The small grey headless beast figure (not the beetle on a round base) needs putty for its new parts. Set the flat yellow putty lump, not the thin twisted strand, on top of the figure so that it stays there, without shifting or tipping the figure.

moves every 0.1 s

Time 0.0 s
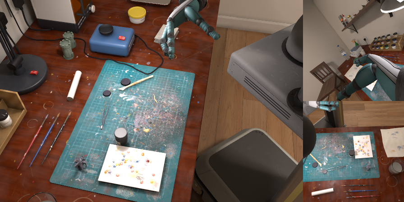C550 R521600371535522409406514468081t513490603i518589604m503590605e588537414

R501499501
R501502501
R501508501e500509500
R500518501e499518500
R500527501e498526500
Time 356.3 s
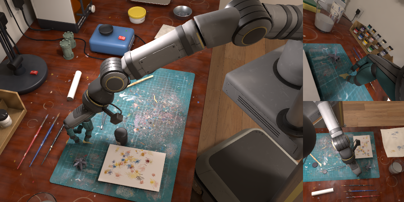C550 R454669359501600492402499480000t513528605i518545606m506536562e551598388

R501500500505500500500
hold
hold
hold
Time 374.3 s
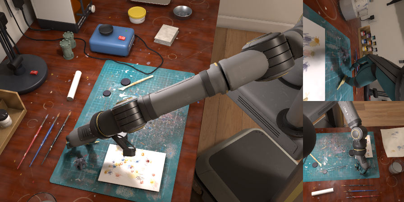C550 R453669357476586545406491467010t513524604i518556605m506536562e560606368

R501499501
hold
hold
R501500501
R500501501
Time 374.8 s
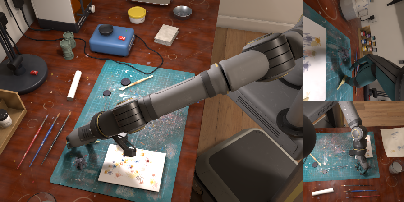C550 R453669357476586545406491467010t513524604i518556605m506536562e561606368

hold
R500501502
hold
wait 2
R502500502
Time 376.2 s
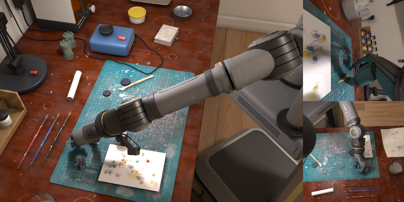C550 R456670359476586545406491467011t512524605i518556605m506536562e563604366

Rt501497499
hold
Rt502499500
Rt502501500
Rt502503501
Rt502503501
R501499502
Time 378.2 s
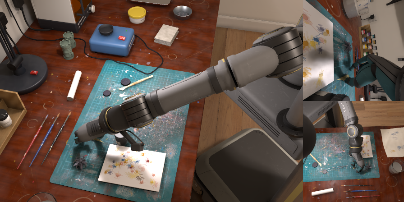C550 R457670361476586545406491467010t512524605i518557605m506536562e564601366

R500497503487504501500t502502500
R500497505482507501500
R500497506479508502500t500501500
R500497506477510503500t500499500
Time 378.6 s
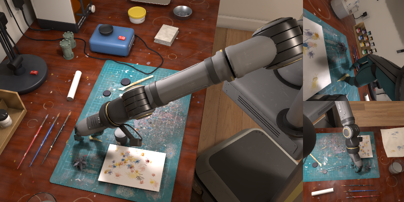C550 R457669362477592532405486474009t513525604i518557605m506536562e564598368

R500497506477510504500t499499500
R500498506478510504500
R500498506479509505500
R501498505481508504500
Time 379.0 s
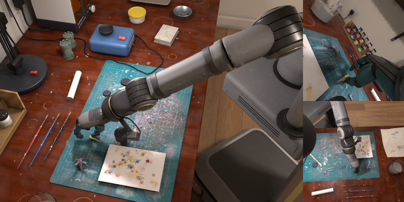C550 R457669363475596510403476491010t513524604i518557605m506536562e563593371

R501498505484507504500
hold
R501499503495503501500
hold
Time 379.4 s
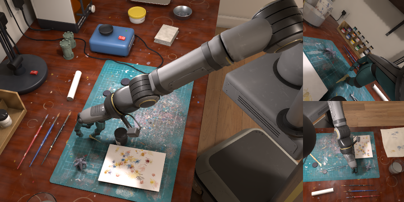C550 R457669363472596500404472499010t513524604i518557605m506536562e563591373

hold
hold
R498500500496497496500
R495500500492494491500
R491497499489490487500
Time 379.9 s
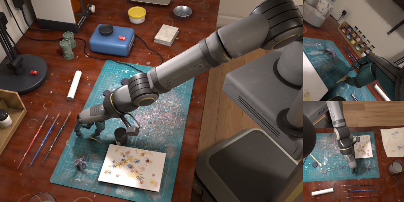C550 R457669363476597497403476498010t512524604i518557605m506536562e561590377

R489496498487487485500
R488494497486486485500t501499500
R489493498485486486500t502499500
R492492500489489490500
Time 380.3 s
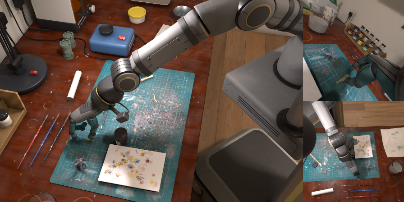C550 R455669361494598482401491486010t513524604i518557605m506536562e552592395

Rt500501500
R499496502496497498500t499500500
R500499501
hold
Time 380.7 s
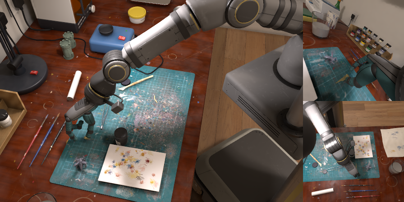C550 R454668361500597476402495481010t513524604i518557605m506536562e549595401

hold
Rt500493500
hold
R501499501t500494500
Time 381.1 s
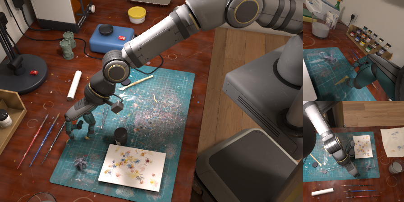C550 R454668361500597475402495481015t513519604i518557605m506536562e549596401

hold
hold
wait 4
Ri501497500
Ri500494498
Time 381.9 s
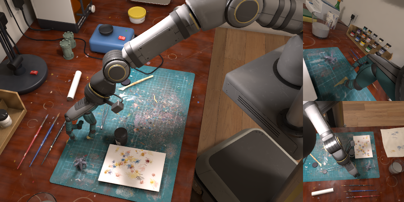C550 R454668361500597475402495481016t512517604i518555605m506536562e549595401

hold
Ri500494498
Ri500495499
Ri500496499
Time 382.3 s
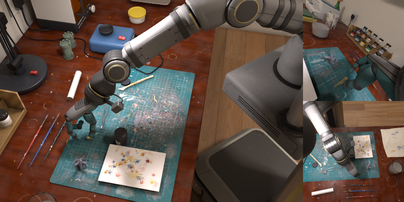C550 R454668361500597475402495481013t512517604i518549603m506536562e549595401

Ri500495499
Ri499495498
hold
Ri499495498
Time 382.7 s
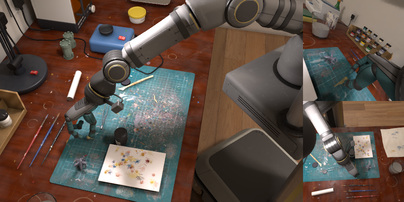C550 R454668361500597475402495481010t512517604i517543601m506536562e549595401

Ri500496499
Ri500496499
Ri500496498
hold
Rt500505500i500498499
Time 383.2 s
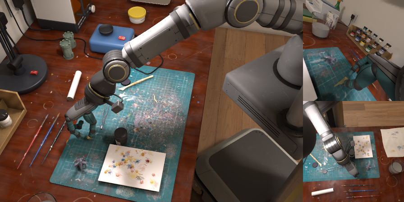C550 R454668361500597475402495481007t513517604i517537599m506536562e549595401

hold
Rt500505500
Rt500505500
Rt500504500
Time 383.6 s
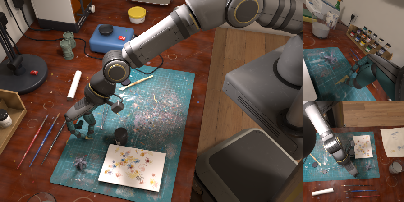C550 R454668361500597475402495481002t513522604i517536599m506536562e549595401

hold
hold
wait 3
Rt505500500
hold
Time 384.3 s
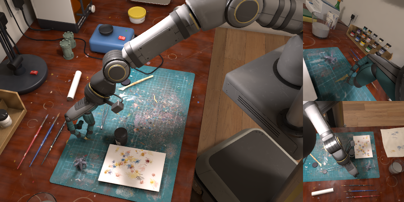C550 R454668361500597475402495481000t515524605i517536599m506536562e549595401

hold
Rt504500500
hold
Rt503500500
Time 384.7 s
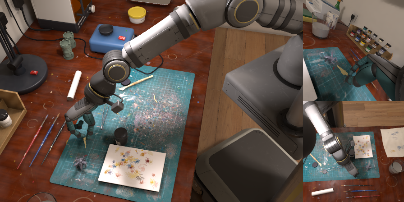C550 R454668361500597475402495481000t519524605i517536599m506536562e549595401

Rt503500500
hold
Rt502500500
Rt502500500
hold
Rt502500500
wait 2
Rt501500500
Rt501496500
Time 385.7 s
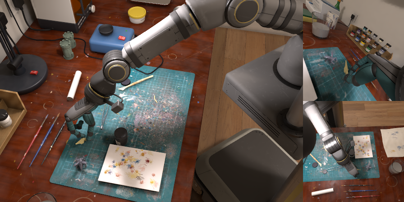C550 R454668361500597475402495481000t524523605i517536599m506536562e549595401

hold
Rt501496500
hold
Rt501499500
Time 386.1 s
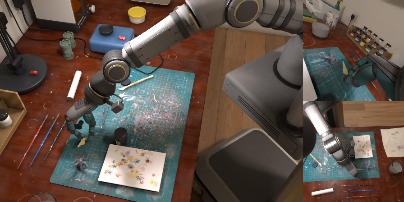C550 R454668361500597475402495481005t525519605i517536599m506536562e549595401

hold
Rt501500500
hold
hold
Rt501500500
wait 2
Rt501500500i500505503
hold
Ri500505503
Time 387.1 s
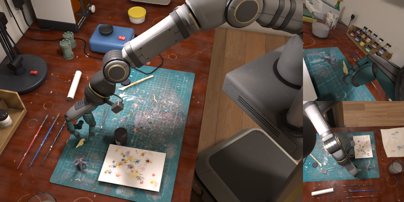C550 R454668361500597475402495481007t527519605i517540601m506536562e549595401

Ri500506502
Rt501500499i501506502
hold
Ri500502501
Rt501500500
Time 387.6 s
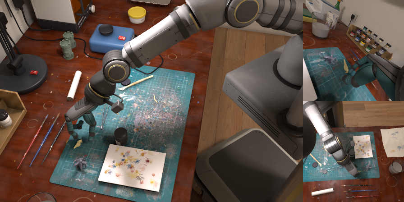C550 R454668361500597475402495481010t528519604i518547604m506536562e549595401

Ri500501501
Rt501500500
Ri500501501
Rt501500500i500501501
hold
Rt501500500
Rt501505500i500497500
Rt501503501
Rt501503501
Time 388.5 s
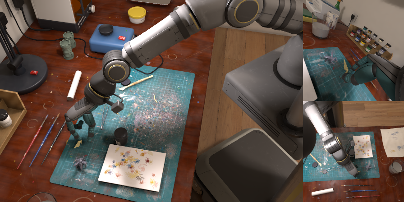C550 R454668361500597475402495481007t531522605i518546606m506536562e549595401

Rt501505500
Rt501506500
Rt501507499
hold
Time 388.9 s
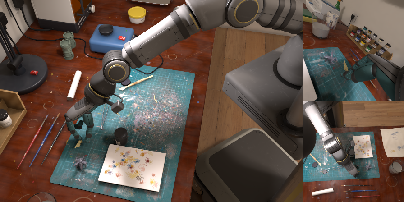C550 R454668361500597475402495481000t532528604i518546606m506536562e549595401

hold
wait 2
R500495499502498501500
R500491497505495501500
R500488493509492502500
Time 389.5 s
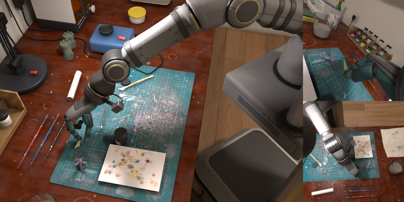C550 R453666360500598478403495478000t532530604i518546606m506536562e549595400

R500487491512489503500
R501488487514486505500
R501489485516484506500
R501491483517483507500
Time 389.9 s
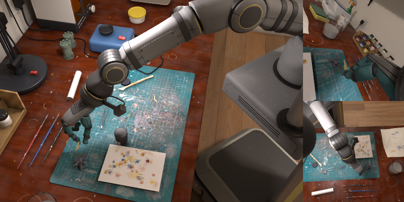C550 R453663357497600493407495463000t532530604i518546606m506536562e550596396

R501493482517483508500
R501495481516484508500
R501496481515484509500
R502497482513486508500
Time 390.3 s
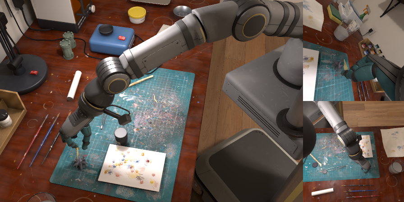C550 R453662351488599509416495446000t532530604i518546606m506536562e550597391

R502498483511488507500
R503499485508491506500
R502500487505493505500
R502501492503496503500
